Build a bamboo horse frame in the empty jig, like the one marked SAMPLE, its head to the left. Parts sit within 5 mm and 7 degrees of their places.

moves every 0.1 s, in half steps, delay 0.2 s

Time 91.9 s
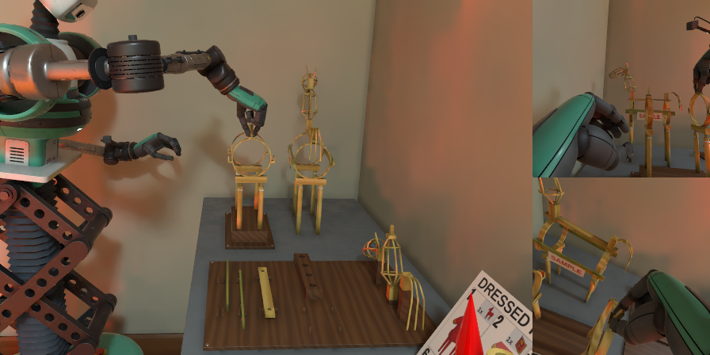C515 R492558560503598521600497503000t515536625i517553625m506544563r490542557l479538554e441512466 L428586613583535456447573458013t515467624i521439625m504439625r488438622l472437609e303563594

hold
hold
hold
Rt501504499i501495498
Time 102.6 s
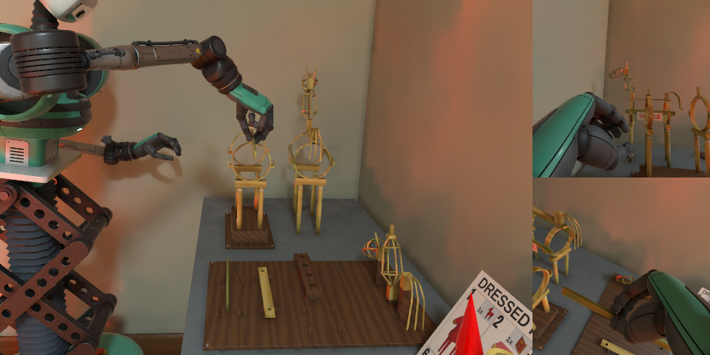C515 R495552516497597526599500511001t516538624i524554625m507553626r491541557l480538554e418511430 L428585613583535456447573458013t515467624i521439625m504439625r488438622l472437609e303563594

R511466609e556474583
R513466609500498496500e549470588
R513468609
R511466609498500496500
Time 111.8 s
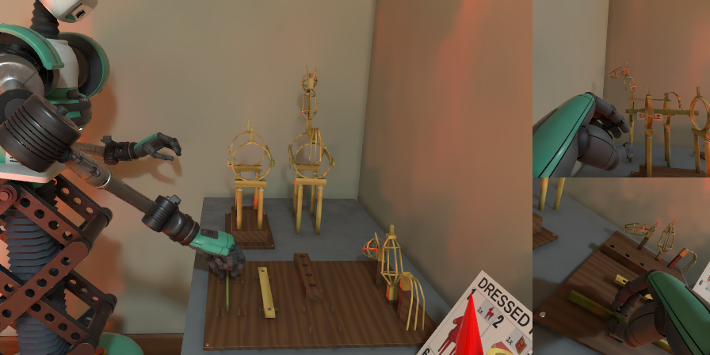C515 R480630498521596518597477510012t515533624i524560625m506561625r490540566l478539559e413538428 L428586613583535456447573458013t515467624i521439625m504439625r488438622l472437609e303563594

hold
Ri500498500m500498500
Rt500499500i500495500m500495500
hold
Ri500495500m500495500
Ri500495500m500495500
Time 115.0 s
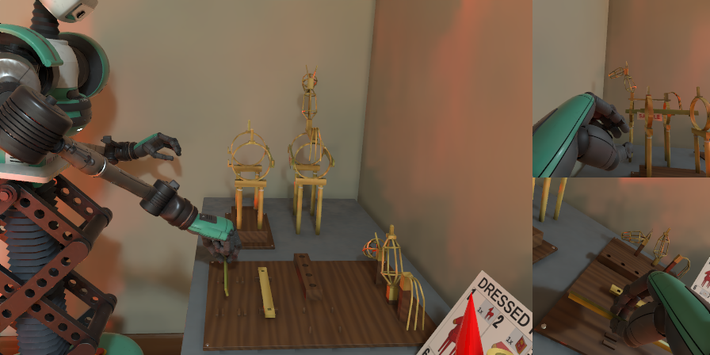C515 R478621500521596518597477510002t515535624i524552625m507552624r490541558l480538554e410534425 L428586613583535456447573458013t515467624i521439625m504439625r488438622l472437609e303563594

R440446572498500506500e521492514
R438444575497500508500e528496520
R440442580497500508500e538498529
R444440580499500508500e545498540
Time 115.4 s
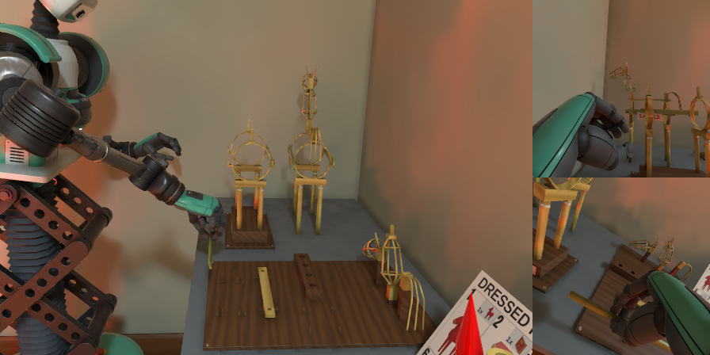C515 R468611513518597517598480510001t515535624i524552625m507552624r490541558l480538554e413532427 L428585613583535456447573458013t515467624i521439625m504439625r488438622l472437609e303563594

R451438584499500508500e554496552
R461438587497500508500e563494565
R473436592497500508500e566490577
R487434593499500508500e563484587
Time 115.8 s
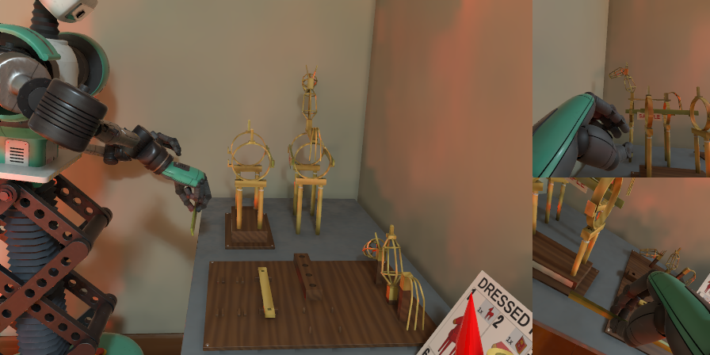C515 R457599529513598517598486510001t515535624i524552625m507552624r490541558l480538554e422531434 L428586613583535456447573458013t515467624i521439625m504439625r488438622l472437609e303563594

R503434594499500508500
R515434595499500508500
R527436592499500508500
R537438591499500508500e533472587
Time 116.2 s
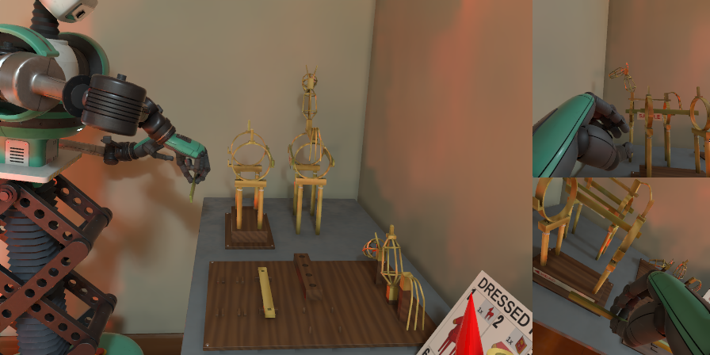C515 R455586548507599515599491510001t515535624i524552625m507552624r490541558l480538554e435529451 L428586613583535456447573458013t515467624i521439625m504439625r488438622l472437609e303563594

R545440588499500508500
R551440586500500506500
R554442584500500506500
R552448582500500506500
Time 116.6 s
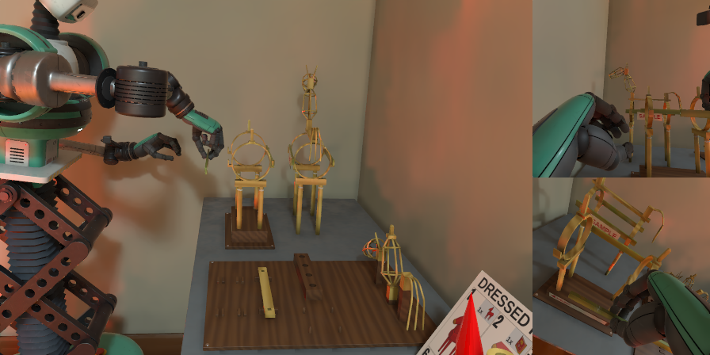C515 R463573567502599514599497510001t515535624i524552624m507552624r490541558l480538554e442524469 L428586613583535456447573458013t515467624i521439625m504439625r488438622l472437609e303563594

R548468576500500504500e502482576
R543492566500500502500
R529520540
R513536517502500500500
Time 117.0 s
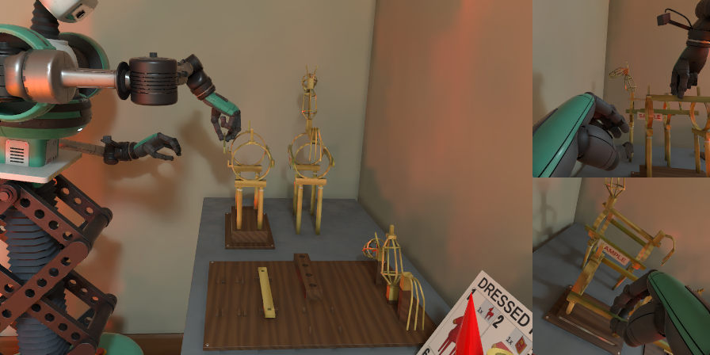C515 R473565583497599512599501510001t515535624i524552624m507552624r490541558l480538554e444520486 L428586613583535456447573458013t515467624i521439625m504439625r488438622l472437609e303563594

R504530500
hold
R500502498
hold
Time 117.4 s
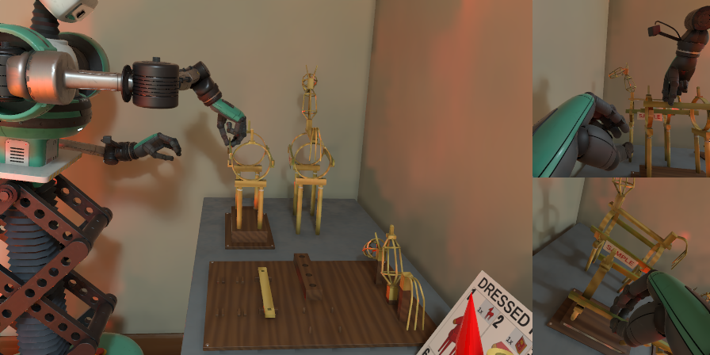C515 R475570587497599513599502510001t515535624i524552624m507552624r490541558l480538554e444522492 L428586613583535456447573458013t515467624i521439625m504439625r488438622l472437609e303563594

hold
R500504502498502498500
R502506504
R500504504498500498500
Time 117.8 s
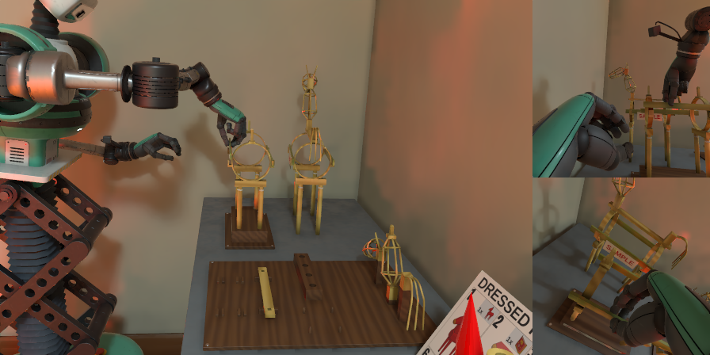C515 R475570587497599513599502510001t515535624i524552624m507552624r490541558l480538554e444522491 L428586613583535456447573458013t515467624i521439625m504439625r488438622l472437609e303563594

R500500502
hold
hold
R500502500
R500506500500502500500
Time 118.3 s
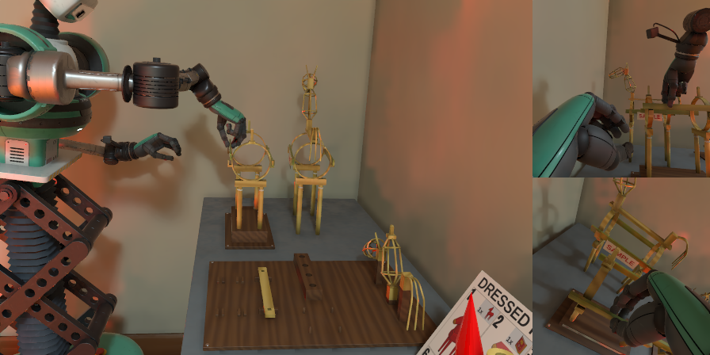C515 R476571587498599512600500510001t515535624i524552624m507552624r490541558l480538554e444522493 L428586613583535456447573458013t515467624i521439625m504439625r488438622l472437609e303563594

R500512500
R500514500
R500516500
R500516500
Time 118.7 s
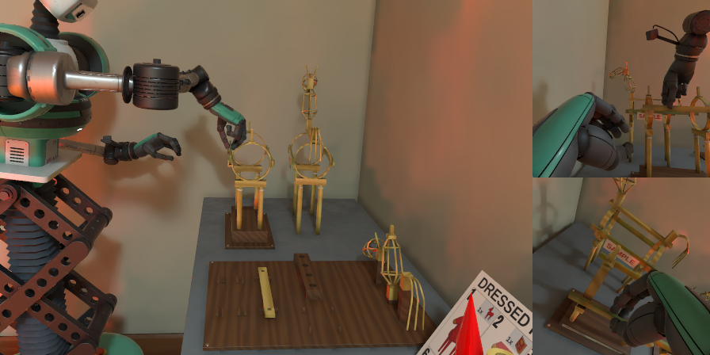C515 R476573587498599512600500509001t515535624i524552624m507552624r490541558l480538554e444523493 L428586613583535456447573458013t515467624i521439625m504439625r488438622l472437609e303563594

hold
R500504498
hold
hold
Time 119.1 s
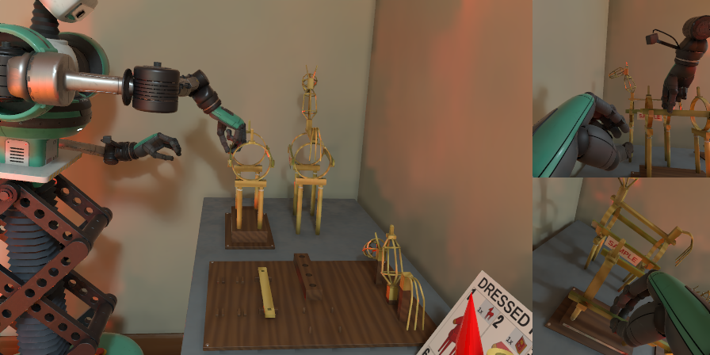C515 R476575588498599512600500509001t515535624i524552624m507552624r490541558l480538554e444524493 L428586613583535456447573458013t515467624i521439625m504439625r488438622l472437609e303563594

hold
R500498500t500504499i500498499m500498499l500499500
Rt500501500i500499500m500499500l500500501
R500496500t500499500i500501500m500501500l500501500
R500494500t500499500i500502500m500501500l500501500
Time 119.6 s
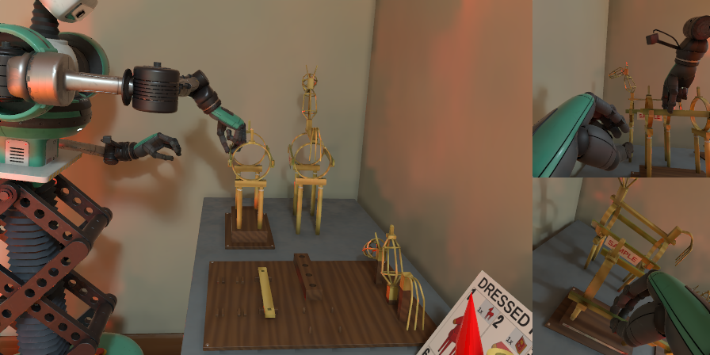C515 R476575587498599512600500509002t515535624i524552624m507552624r490541558l480538554e444524493 L428586613583535456447573458013t515467624i521439625m504439625r488438622l472437609e303563594

R500476500t500498500i500502500m500502500
R500458500t500498500i500502500m500503500e502474502
R500444500i500504500m500504500r500500501l501500501
R498448500t500501500i500505500m500505500r500498503l500500503
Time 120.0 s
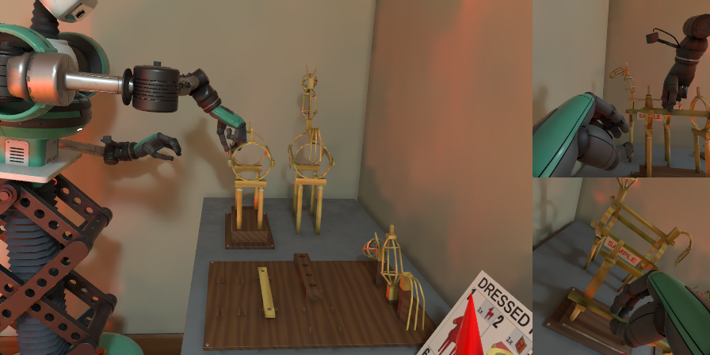C515 R476574587498599512600501509005t515534624i524554625m507554625r490541558l479539554e444524493 L428586613583535456447573458013t515467624i521439625m504439625r488438622l472437609e303563594

R498466500r500498503
Rt500501500i500503501m500502501r500500505l500500503
Rl500501503
Rm500501500r500501503l501500502
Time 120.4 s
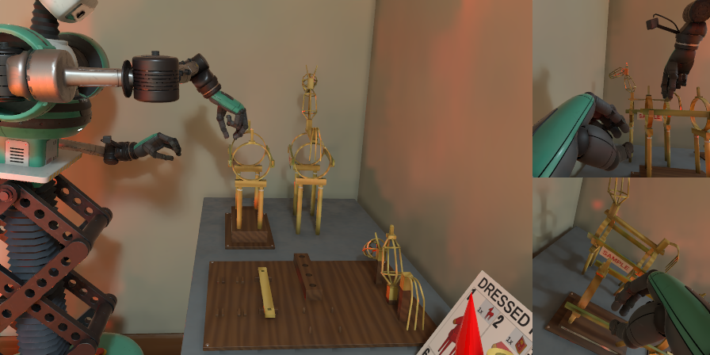C515 R476564587499599512600500509010t515533624i524559625m507559625r491539561l479539556e444519493 L428585613583535456447573458013t515467624i521439625m504439625r488438622l472437609e303563594

Rr500500501
R500498500t500495502i500507502m499497497
Rt499481503i498521503m498486486
Rt500467501i496534501m499481467r500500501
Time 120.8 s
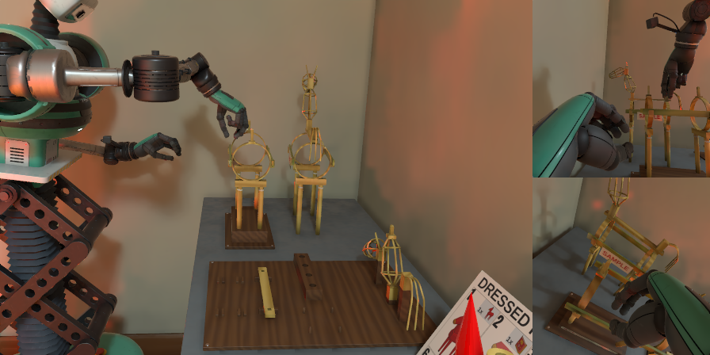C515 R476564587499599512600500509012t515533624i524561626m507560625r491540565l479539559e444519493 L428586613583535456447573458013t515467624i521439625m504439625r488438622l472437609e303563594

R500500500t500463497i493535496m501488458
Rt501473496i495523495m501498467
Ri495510497
hold
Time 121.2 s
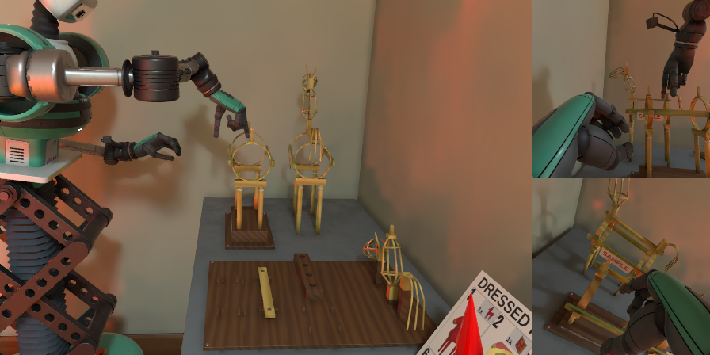C515 R476564587499599512600500509057t515497625i518598626m506541584r491540565l479539559e444518493 L428586613583535456447573458013t515467624i521439625m504439625r488438622l472437609e303563594

hold
Rt500499500
Ri500501500
hold
R500496500t500503501i500492502
R500478498t500508502i500488502
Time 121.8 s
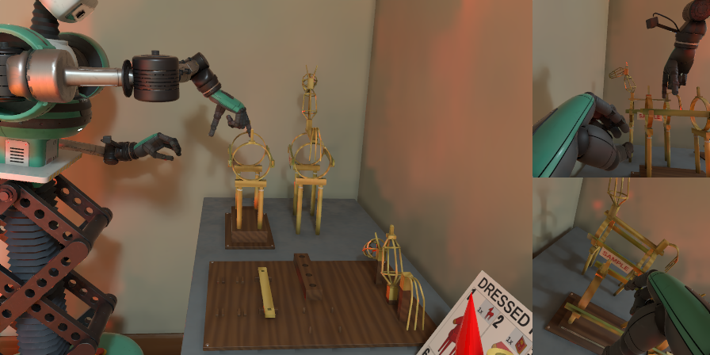C515 R476564587499599512600500509072t515488623i515606624m506543575r491540565l479539559e444519493 L428586613583535456447573458013t515467624i521439625m504439625r488438622l472437609e303563594

R497456492t500511501i500488500
R488448469t500512501i500495499
R480456442502500500500t500510500i500498498e503482440
R474492418504500500500t500510499i500494499e501498414
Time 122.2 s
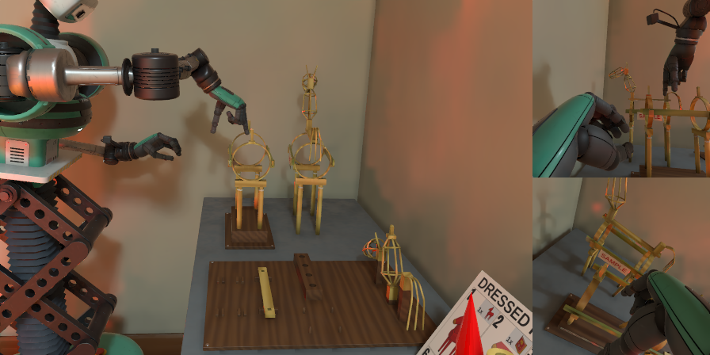C515 R476560587499599512600500509057t515495625i515592627m506543575r491540566l479539559e444517493 L428586613583535456447573458013t515467624i521439625m504439625r488438622l472437609e303563594

R471528403506500500500t500510500i500490500e494518395
R470550399t500510500i500489500e487530391
R470554399504500500500t500511500i500489500e478530394
R472558399504500500500t500509500i500495500e468530393
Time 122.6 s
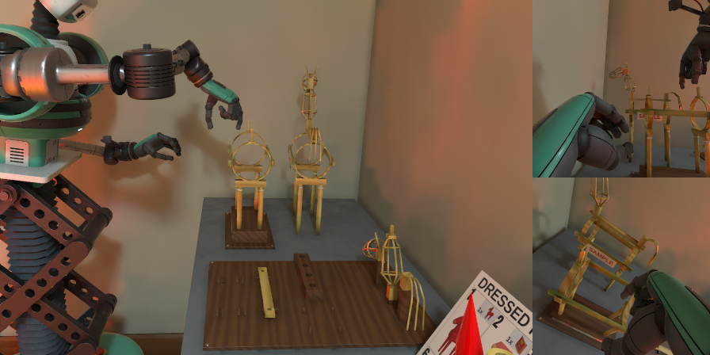C515 R471557572499599515600500508040t515509624i515584625m506543575r491540566l479539559e444516477 L428586613583535456447573458013t515467624i521439625m504439625r488438622l472437609e303563594

R476558400504500500500t500502500i500496500e458530392
R484556398504500500500t500502500e446526391
R492558397504502502500t500502499i500495499m500500499e438524397
R504558398504502502500t500501500i500499500m500501500e429520402
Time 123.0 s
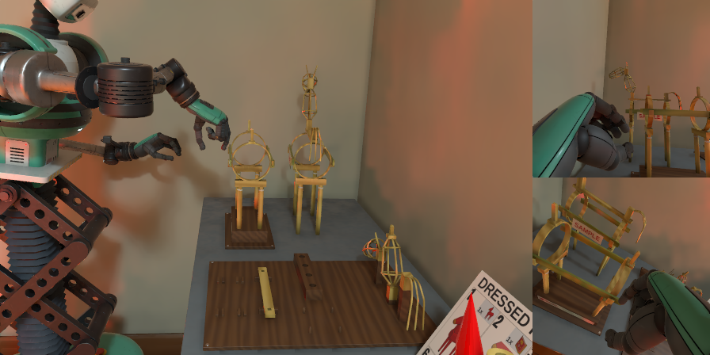C515 R465568552500598518600499508025t515519625i515575626m506543575r491540566l479539559e438523454 L428585613583535456447573458013t515467624i521439625m504439625r488438622l472437609e303563594

R514558401504500500500t500501500e425512412
R526556402504500498500
R536554404506500500500
R547554407506502500500
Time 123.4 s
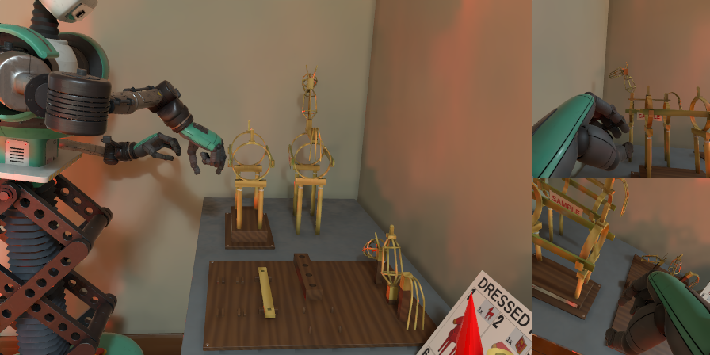C515 R465580531499598522600499508023t515520624i515573625m506544574r491540566l479539559e423527434 L428585613583535456447573458013t515467624i521439625m504439625r488438622l472437609e303563594

R557552412
R565550417504500498500
R569548419504500498500
R570546421504502498500
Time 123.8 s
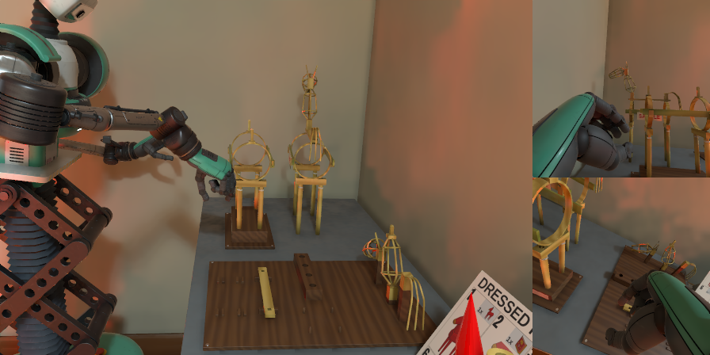C515 R474591513499597525600499507023t515520624i515573626m506544574r491540566l479539559e410528424 L428585613583535456447573458013t515467624i521439625m504439625r488438622l472437609e303563594

R570546421504502500500
R570546421506502500500e508500505
R570548423
R566550431504502498500
